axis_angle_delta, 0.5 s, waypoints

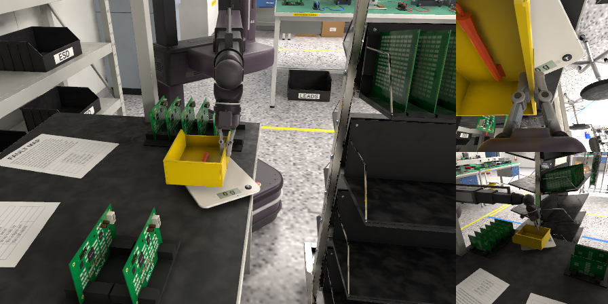R 644 -469 94, 23 -23 -95, 71 71 0, 2. Camera 1288 -951 548, -69 53 -49, 61 79 0

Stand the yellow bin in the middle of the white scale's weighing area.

position: 2.4 1.7 0.0; rotation: -0.13 -0.28 0.95 0.2; gripper: 0.0
